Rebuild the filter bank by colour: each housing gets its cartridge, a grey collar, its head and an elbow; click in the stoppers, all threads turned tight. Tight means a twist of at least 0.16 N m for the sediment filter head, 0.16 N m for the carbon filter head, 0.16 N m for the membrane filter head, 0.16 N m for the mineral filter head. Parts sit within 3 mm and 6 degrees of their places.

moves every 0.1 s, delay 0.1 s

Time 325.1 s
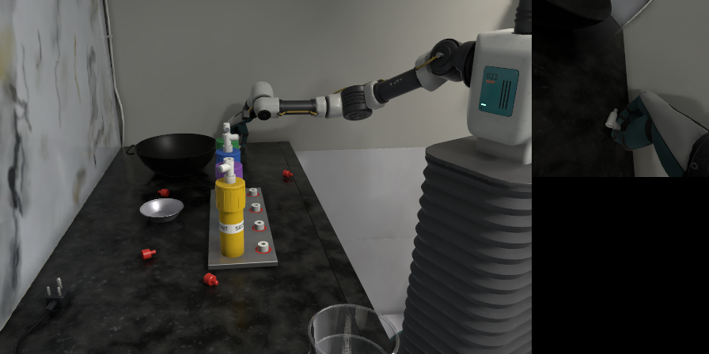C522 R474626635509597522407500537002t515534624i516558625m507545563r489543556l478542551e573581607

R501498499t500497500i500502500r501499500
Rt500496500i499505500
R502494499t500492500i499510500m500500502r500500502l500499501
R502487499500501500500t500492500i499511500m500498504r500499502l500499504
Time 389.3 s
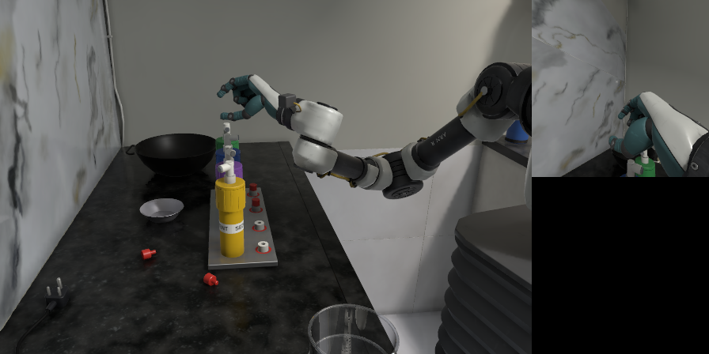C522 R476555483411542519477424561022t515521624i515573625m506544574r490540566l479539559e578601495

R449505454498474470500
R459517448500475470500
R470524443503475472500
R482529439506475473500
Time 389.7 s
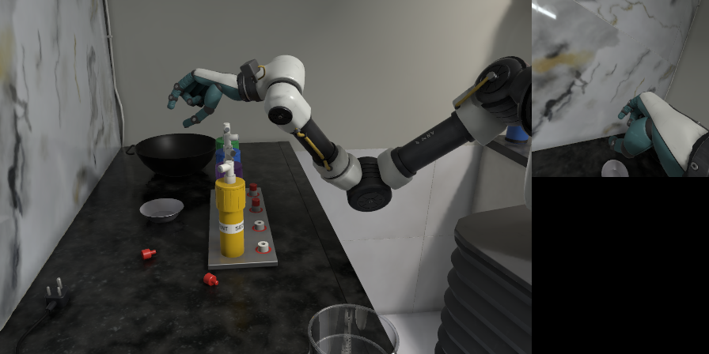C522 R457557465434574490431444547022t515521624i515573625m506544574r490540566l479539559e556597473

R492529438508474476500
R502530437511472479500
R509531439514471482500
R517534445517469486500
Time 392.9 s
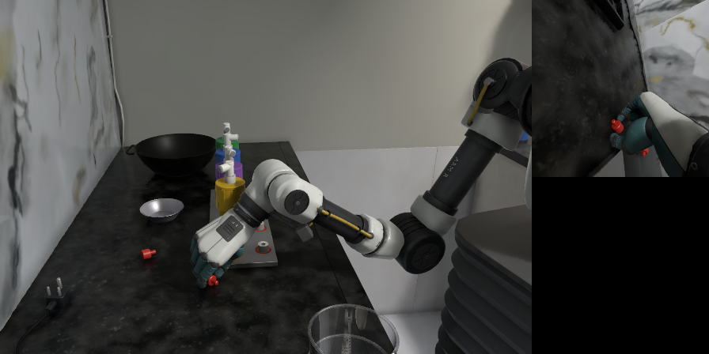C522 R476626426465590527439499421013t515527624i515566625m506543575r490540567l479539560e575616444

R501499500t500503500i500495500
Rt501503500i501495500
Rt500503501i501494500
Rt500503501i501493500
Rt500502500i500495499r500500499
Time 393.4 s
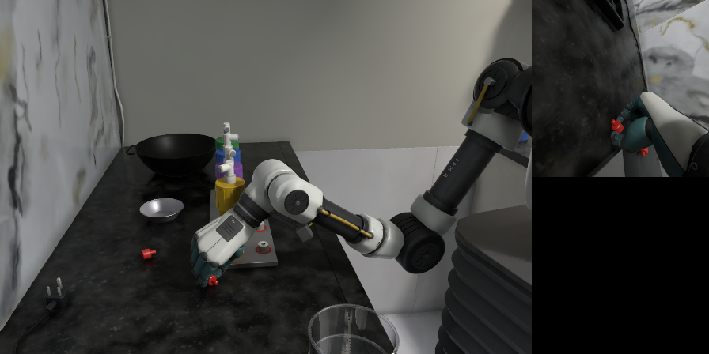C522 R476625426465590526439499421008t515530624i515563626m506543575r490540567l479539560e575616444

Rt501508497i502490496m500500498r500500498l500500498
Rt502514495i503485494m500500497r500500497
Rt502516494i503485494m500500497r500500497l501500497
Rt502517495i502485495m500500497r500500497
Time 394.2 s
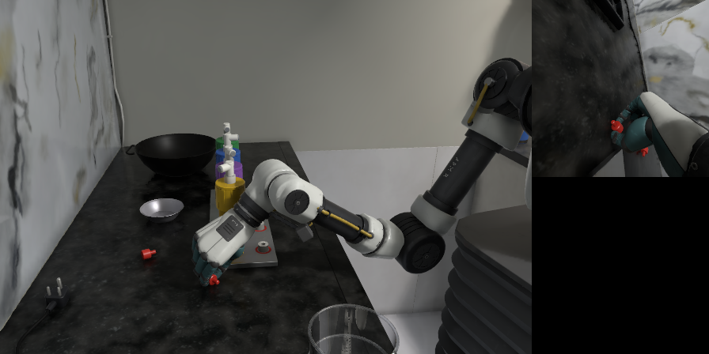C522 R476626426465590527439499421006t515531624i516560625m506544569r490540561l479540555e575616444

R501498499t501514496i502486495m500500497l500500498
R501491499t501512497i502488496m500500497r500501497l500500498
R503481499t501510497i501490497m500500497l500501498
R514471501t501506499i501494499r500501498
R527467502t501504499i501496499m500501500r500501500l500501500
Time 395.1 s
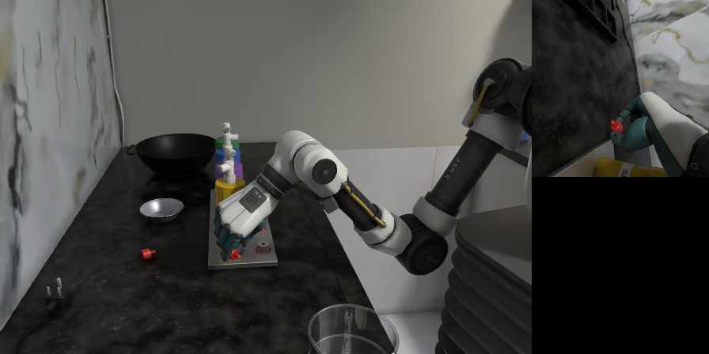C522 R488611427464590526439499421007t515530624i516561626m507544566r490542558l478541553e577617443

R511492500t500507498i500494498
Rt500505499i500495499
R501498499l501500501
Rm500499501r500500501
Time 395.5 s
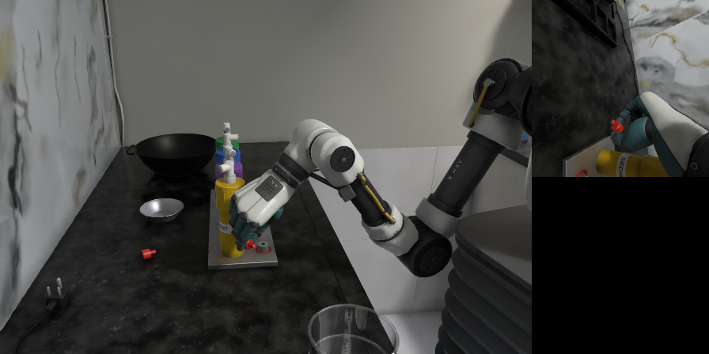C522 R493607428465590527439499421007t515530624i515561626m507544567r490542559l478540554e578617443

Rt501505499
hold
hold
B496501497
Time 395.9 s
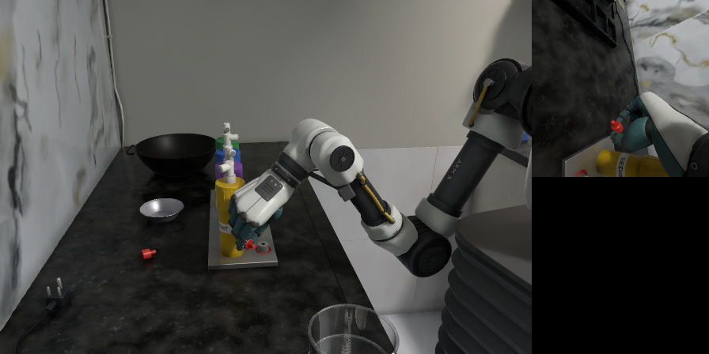C522 R493607428465590527439499421007t515530624i515561626m507543568r490542560l479540554e578617443

B485502488
B469505475
B455508464
B447510457
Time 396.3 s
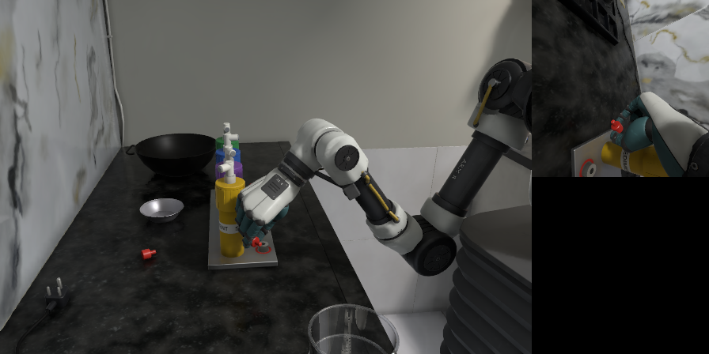C522 R498608434466590528436500423007t516530624i515561626m507543568r490542560l479540554e586617446

B443511454
B446510456
B455508464
B469506474
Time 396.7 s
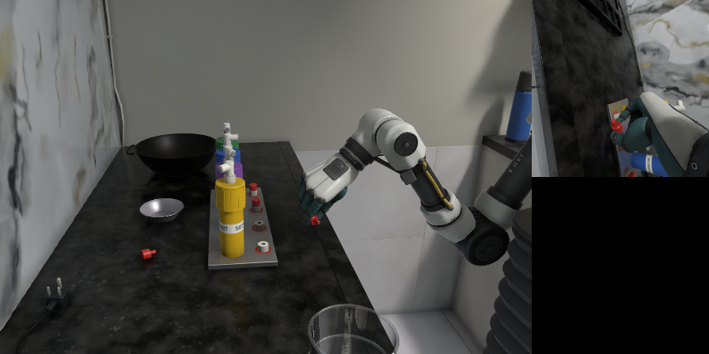C522 R529606454469590532427499432007t516530624i515561626m507543568r490542560l479540554e614617454

B486503488
hold
hold
hold
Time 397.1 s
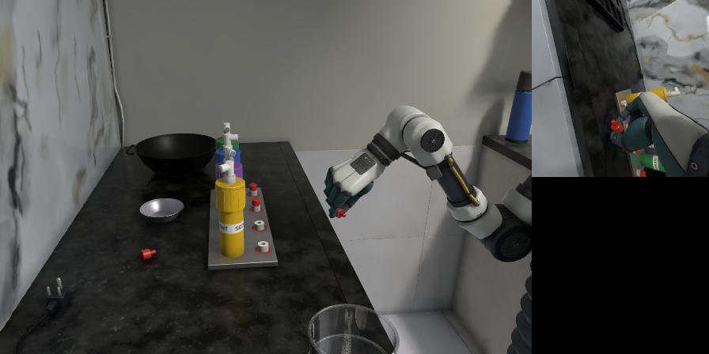C522 R539607460471590533424499435007t516530624i515561626m507543568r490542560l479540554e624617456

hold
hold
hold
hold
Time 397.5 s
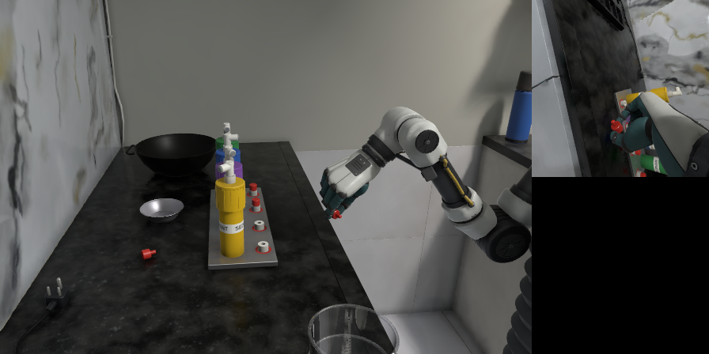C522 R538607460471590533424499435007t516530624i515561626m507543568r490542560l479540554e624617456

hold
hold
hold
R499499504499505499500
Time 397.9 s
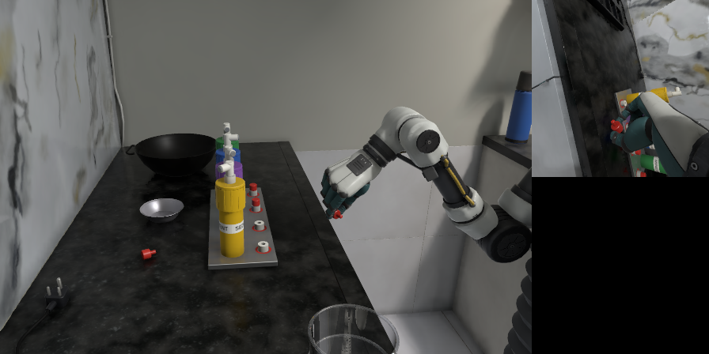C522 R538607460471590533424499435007t516530624i515561626m507543568r490542560l479540554e624617456

R496501509499511497500
R491503517498519495500
R487504522498524494500t499505499
R485505527498529494500
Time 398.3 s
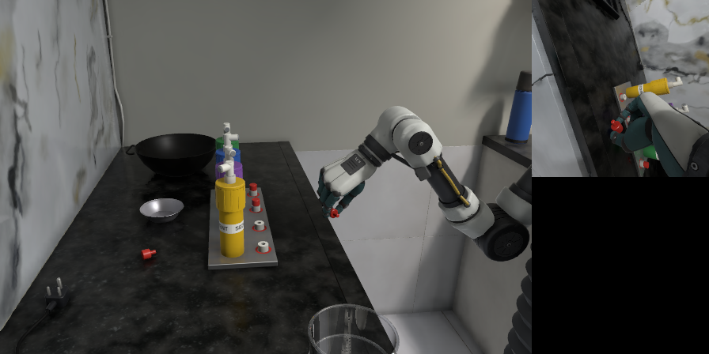C522 R536608463479591535416502446007t516530624i515561626m507543568r490542560l479540554e622616456

R484507530498532494500
R483507532499534495500
R483507533501535497500
R483507534503534499500t501506498i501494498
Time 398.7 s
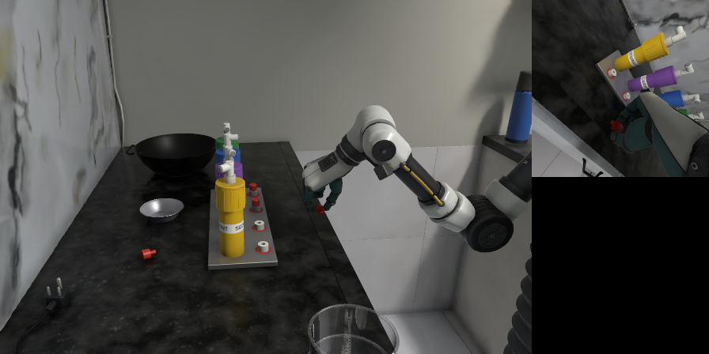C522 R530612475503593536401509486007t514530624i515561626m507543568r490542560l479540554e614611458

R484508534504534501500t501507498i501493498m500501499r499500499l500500499
R483508535506534502500t501509498i501492498
R483509534507533503500m500501498r500500498
R485514531508528504500t501508498
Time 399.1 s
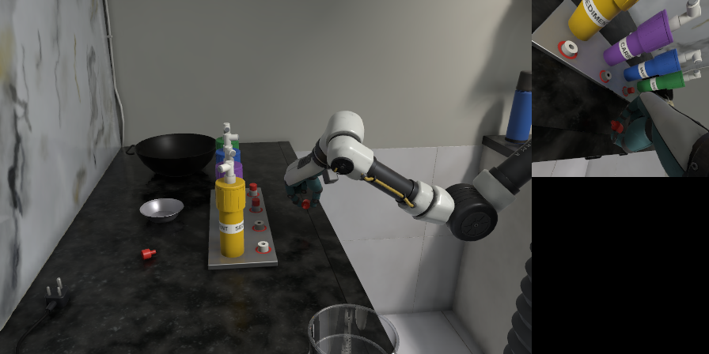C522 R524615489520592534406509532007t515530624i515561626m507544567r490542560l479540554e606606460

R489520524507521504500
R494522514505512503500
R498518505
R501509499501501501500t501506499i501493498
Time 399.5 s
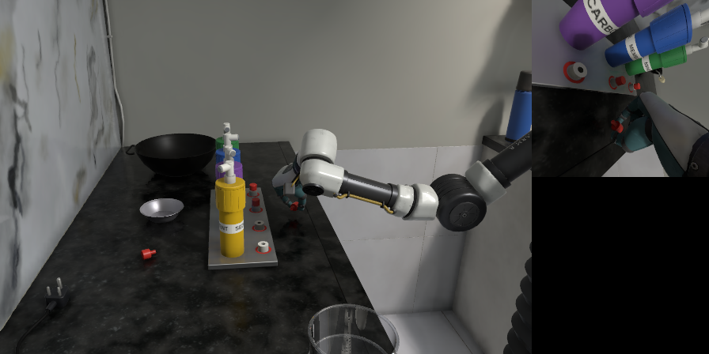C522 R518623499527590534420501560007t515531624i515561626m507545566r490542558l479540553e601601461

Rt501505499i501494498m500499501r500500501
Rl500500501
Rm500500502
Rr500500501
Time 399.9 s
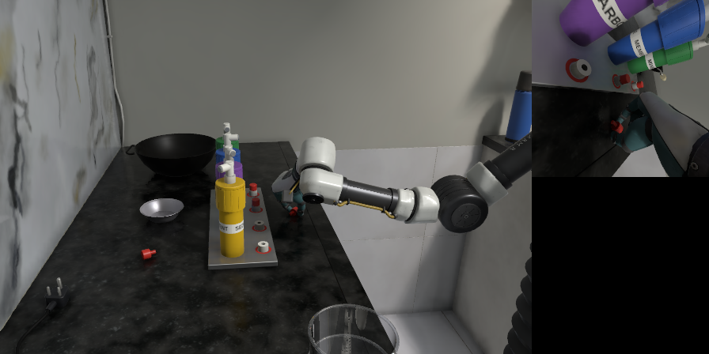C522 R518625499527590535421500561007t515530624i515561626m507544566r490542559l479540554e602602460

R501499499
hold
Rt500503499i500497499
R501498499t500499500i500499500
Rt500498500i500502500
R501497499t500496500i499504500
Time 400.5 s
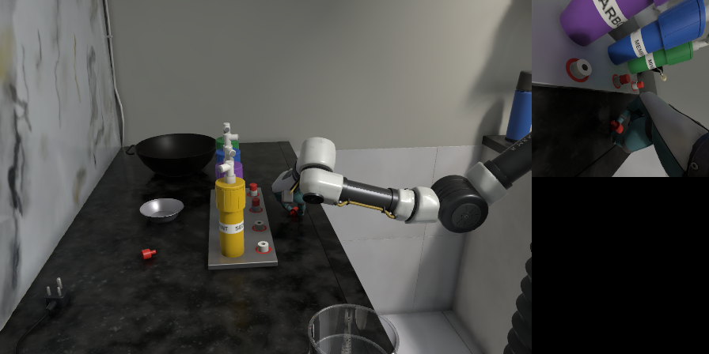C522 R518625499527590535421500561008t515529624i515561626m507544568r490542560l478540554e602602460

R501492500t500491500i499512500m500500502r500499501l500500501
R501484500t500493500i500511500r500499503l500500502
R503479502495500504500t500497500i500506500m500500502r500498503l500500503
R506478505486500511500m499500502r500499503l500500502
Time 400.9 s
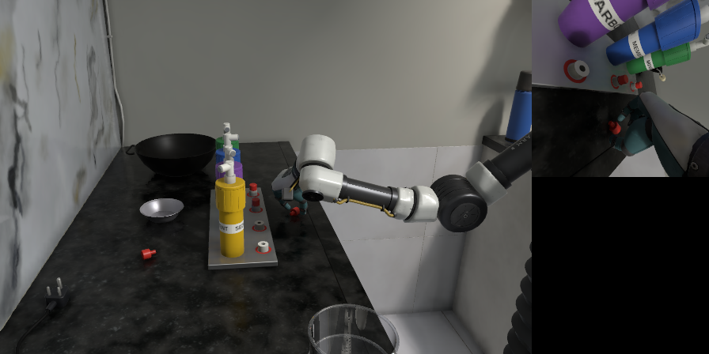C522 R518623499527590535421500561021t515522625i515571626m507544569r490541561l478540555e601602461

R510481510478500517500i500499500m499499504l500500502
R512487512474500521500m500500502r500500502
R513491512472500522500t500499500i500500499m500500502r500500502l501499502
R512494511472500523500m500500502
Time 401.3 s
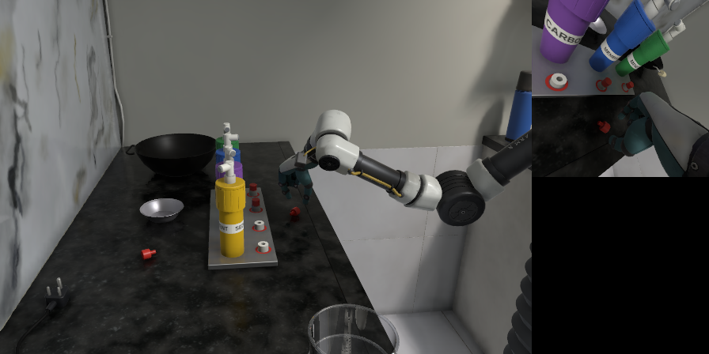C522 R520617502508599510421500561021t515522625i515572626m506544572r490540564l478540558e608604475

R512494510472500523500i500501500
R512495509472500522500
R511496509473500521500
R510499508474500519500
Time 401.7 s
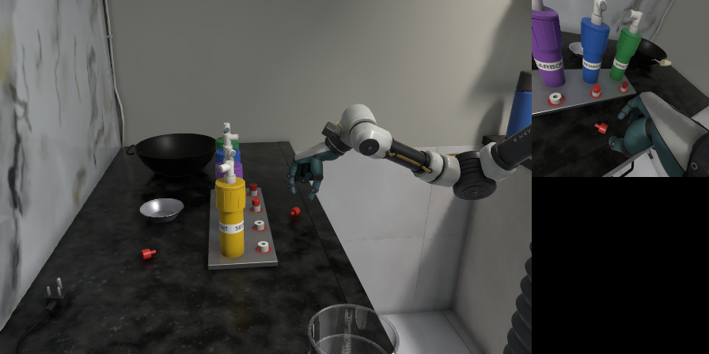C522 R524616505479594473421499561022t515521625i515573625m506543574r490540566l479539559e630601505

R509504507477500517500
R506510504486500511500
R502514502494500505500
R500509500498500502500
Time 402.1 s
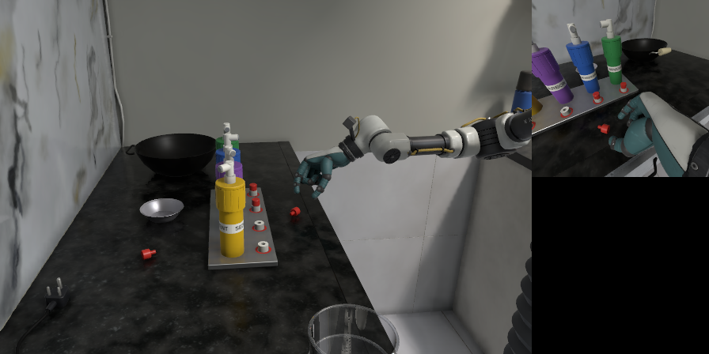C522 R526617507461576448420500560022t515521625i515573626m506543574r490540566l479539559e646586524

hold
hold
R501499500
hold
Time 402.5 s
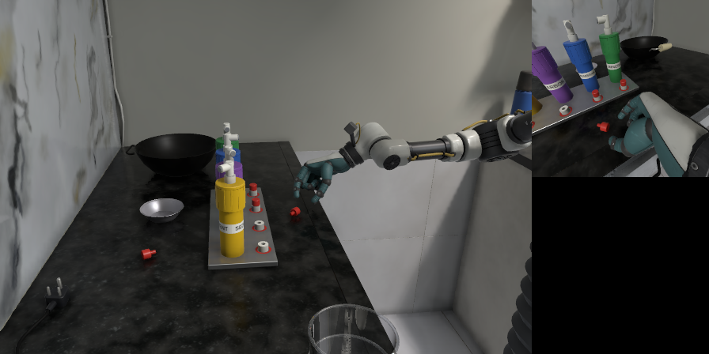C522 R526619507459574446420500560022t515521625i515573626m506543574r490540566l479539559e647587523

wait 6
R500499498t500502500i500498500
R496501495t500504499i500496499
R492504491t501510498i501491498m500500498r500501498l500500499
R488508487t500504499i500496499m500500499r500501500l500499500
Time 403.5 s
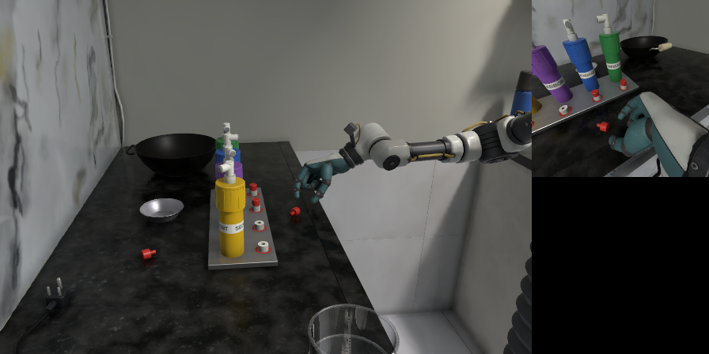C522 R526620506459574447420500561020t515523624i515572625m506543574r490540566l479539559e647589522

R487511485t501507499i501493499m500500498r500501498l500500498
R489511487501499500500t499500501i499500501m500500501r500500501l500500501
R493508490i499500501
R497504495t499500501i499499501
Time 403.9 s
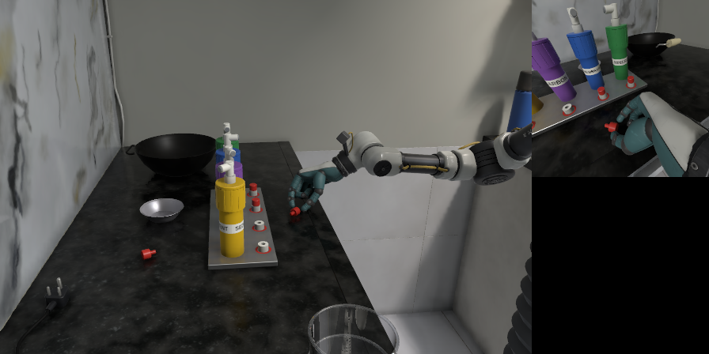C522 R521624501460574446420500560009t516530623i516565624m506543573r491541565l479539558e641599512

Rt500503500i500497500
Rt500504500i500496500
Rt500504500i500496500
Rt500501500i500498500
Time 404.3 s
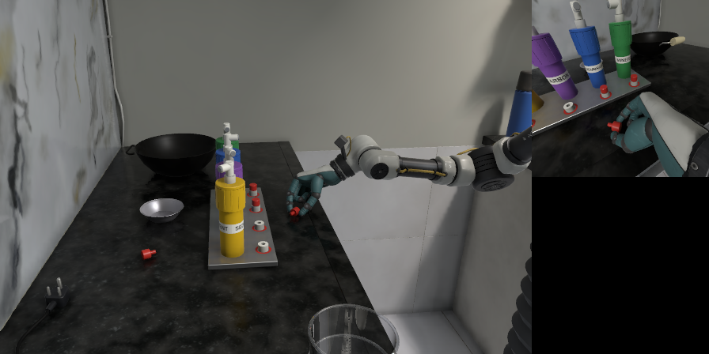C522 R520626500460574447420500560008t515531624i515564625m506543574r491540566l479539560e640601509

Rt500505499i501495499l500500499
Rt501510497i502490497m500500497r500500497l500500497
R501494498t500506498i501494498l501500497
R501485498m500500497r499500497
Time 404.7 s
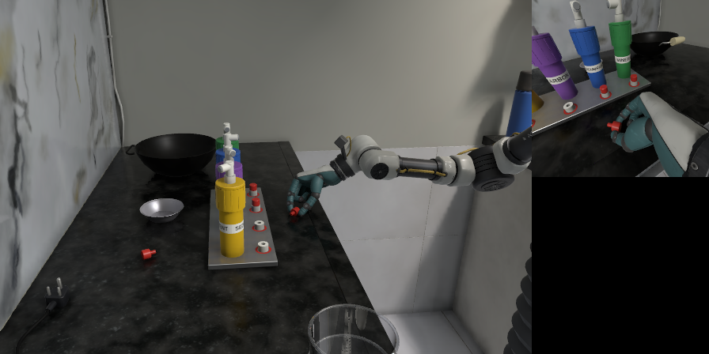C522 R520626500460574447420500560005t515532624i516562625m506543572r491540564l479539558e640601509

R498473496504498501500t500505499m500500497r499500497l501501498
R495465493511494502500t500505499i500496499m500500497
R491469487519489504500r500501498l500501498
R488479483526485506500t501505499
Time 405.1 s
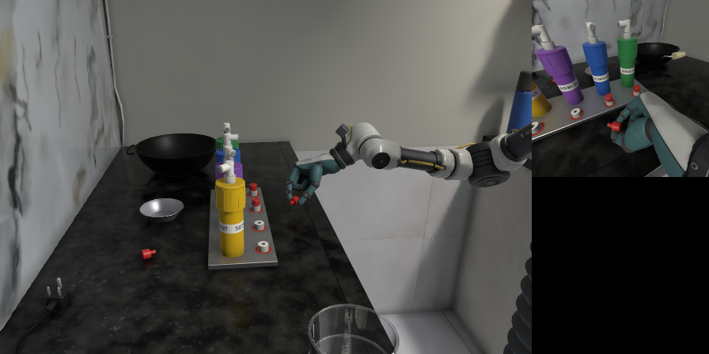C522 R519616499461578452417493555006t515532624i515562625m506544568r490541561l479540555e638599511

R486488479530483507500
R486492479530483507500
R486492479531483507500
R487493480531482507500
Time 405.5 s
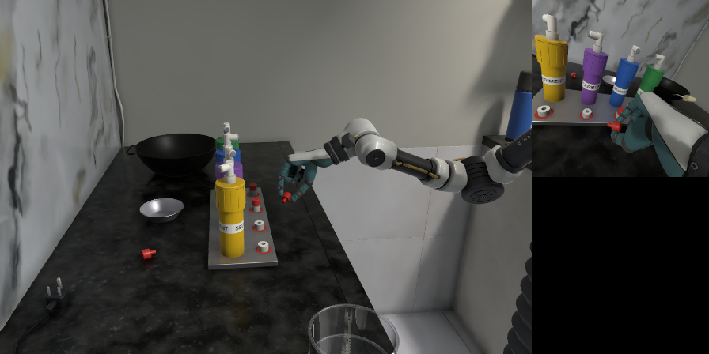C522 R513612492461589476409468527006t515532624i515563625m506543568r490541560l479540555e631605500

R487493480532482507500
R487493480531482507500
R487493480531483507500
R488494480531482507500
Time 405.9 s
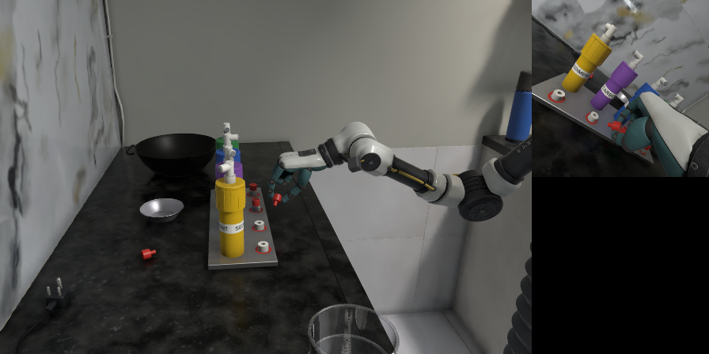C522 R507610485454589505412455488006t515532624i515563625m506543568r490541560l479540555e624610488

R488494480531482507500
R488495481531482507500t500506499i501495499
R489498482530483507500i501494499m500501499r500500499l500500499
R490504483528484507500m500501498r500501498
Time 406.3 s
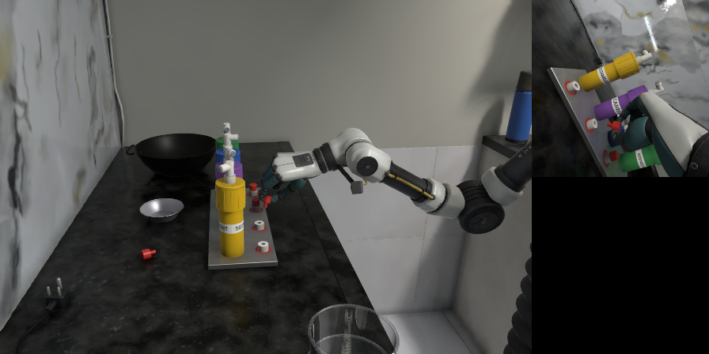C522 R502608479442576528424460449006t515532624i515563625m506544568r490541560l479540554e620612477

R493510487521488505500t501506498i501493498
R496515493512493503500t500504499i500495499
R499514497i500496499m500500501r500500501
R501507499l500500501
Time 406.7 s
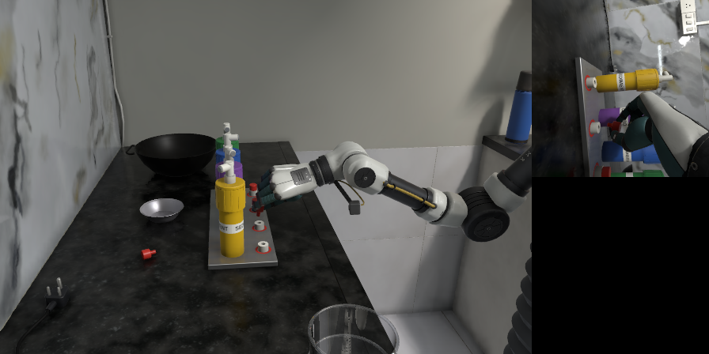C522 R499612475433564536435471430007t515532624i515563626m507545566r490542559l478540554e620613471

Rt501505499m500499501
hold
hold
hold
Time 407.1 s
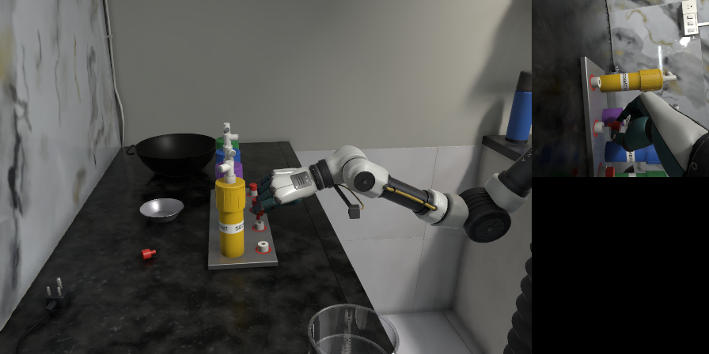C522 R499614475433564536435471430006t515532624i515563626m507544567r490542560l478540554e621614471

hold
R501498500501500500500
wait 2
R502498499
hold
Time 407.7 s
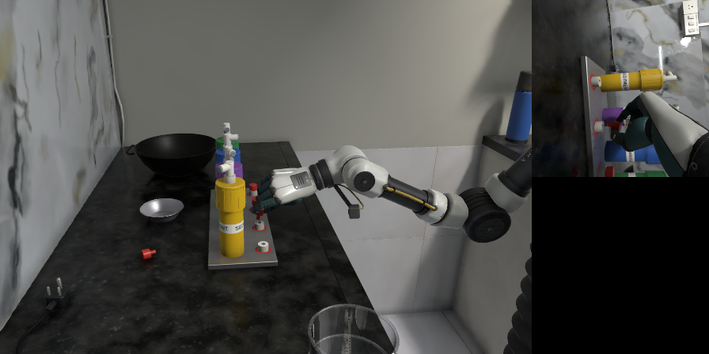C522 R499614475433564537435471430006t515532624i515563626m507544567r490542560l478540554e621614471

hold
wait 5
R501501499502500501500
R501503498503500501500t500507498i501493498l501500500
R501504498503500501500t500508498i501492498m500501498r500500499l501500499
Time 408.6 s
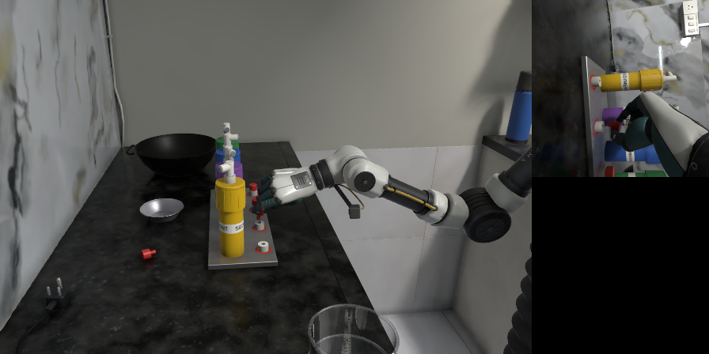C522 R499614475432564537435472430006t515532624i515563626m507544567r490542560l478540554e621614471

R501503499t500509497i501491497r500501498l500501498
R501503500m500500497r500501497
R502502500m500500498l500501498
R502500500
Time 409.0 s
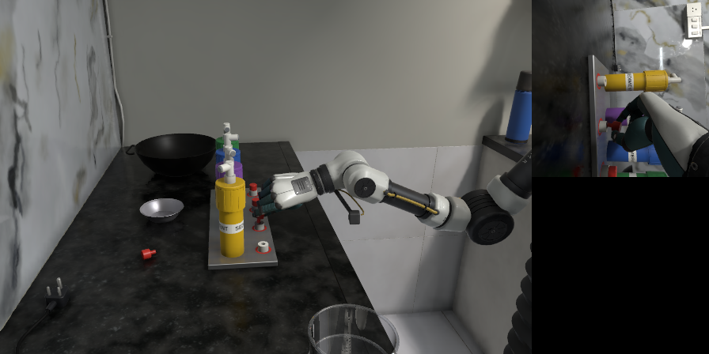C522 R499616475432562539435473429006t515532624i515562625m507544565r490543558l478541553e622614470

R503500501
R503500502
R504500502501501499500
R502499500504500496500
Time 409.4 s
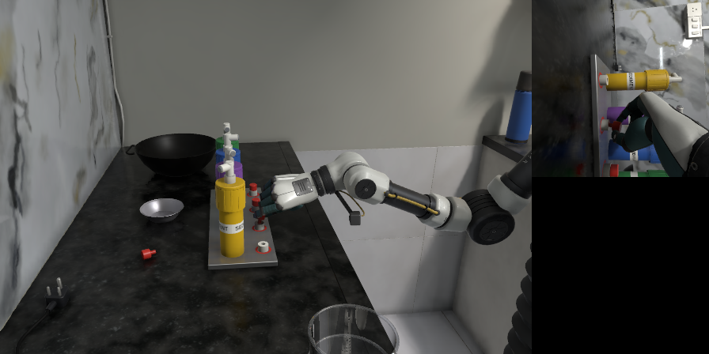C522 R499617476432562539435473429006t515532624i515562625m507544564r490543557l478542552e623615470

R500499497508500492500
R498499496511500490500t501509498i502488497m500501499r499500499
R497499495512500489500t500511497i502486496
R497500495511500490500t500507498i502490497l500500499
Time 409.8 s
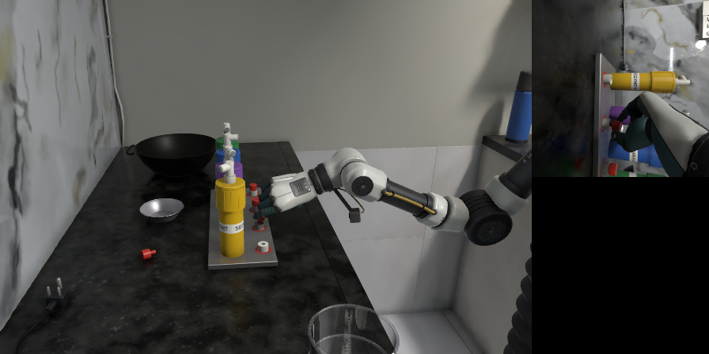C522 R499617475437564545433485427005t515533624i515563625m507545564r490543557l478542551e619614467

R498500496509500491500
R501500498
R504498502502500498500t501509498i501491498
hold
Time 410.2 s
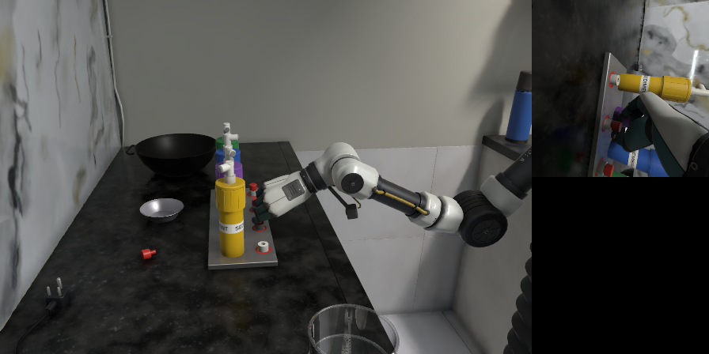C522 R498618474445565553432502426006t515532624i516562625m507545563r489543556l478542551e614611462

Ri501489497
Rt499509497i502485495
R502499500t499510497i503483495
Rt499512496i503481494
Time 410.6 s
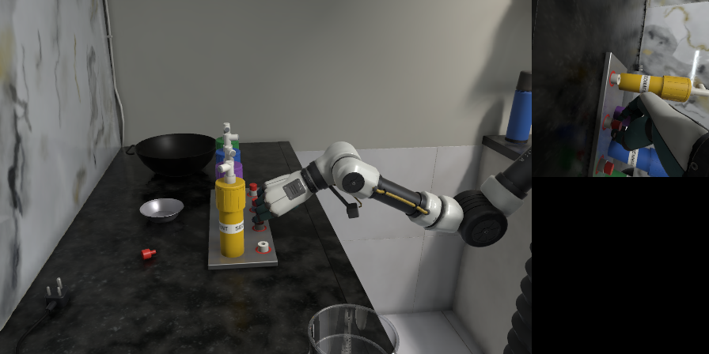C522 R499618475445564553433502426005t516534624i515564626m507545563r489543556l478542551e614611462

Rt500514495i504480493
Rt500516494i504478492
R501499499t500508498i502489497
R499499497t500499500i499500500
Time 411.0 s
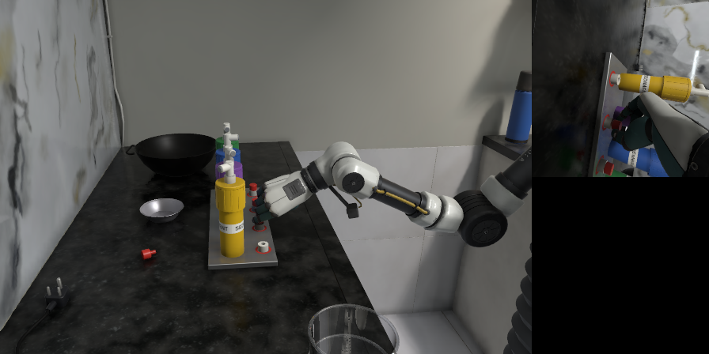C522 R499618475445564553433502426004t516535624i516564626m507545563r489543556l478542551e614611462

R499499496t500497500i499502500
R499498497t500496500i499504500
R500494498t500493500i500507499m500500502r500499502l500499501
R500489499t500493500i500504499m500498506r501497503l501498505
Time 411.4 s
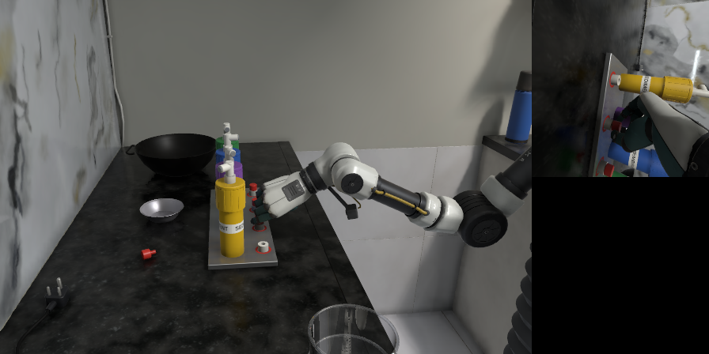C522 R498618474445565553432503426009t516531624i515566626m507545563r489543556l478542551e614611461

R502487499m500499506r500498506l501499504
R503487501t499498500i500499500m499500506r500499504l501498504
R506490503m499500505r500500503l501499504
R510494507m500500502r500500502l500500504
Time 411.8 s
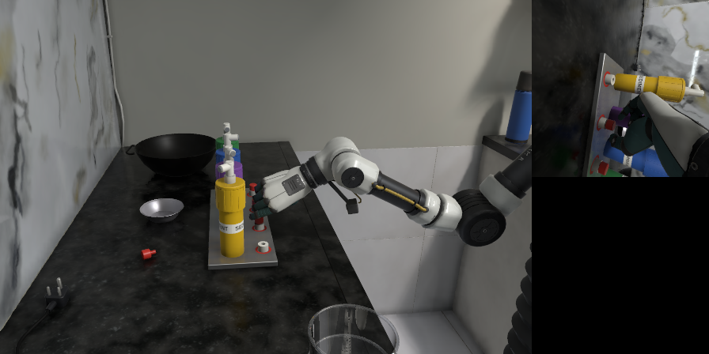C522 R499615474445565553432502426017t515525624i515570625m507544570r490540561l478540555e613610462

R512497508m500500502r500500502
R511499507m500500502r500500502
R507500504r500500502l501500501
R504503501r500500502
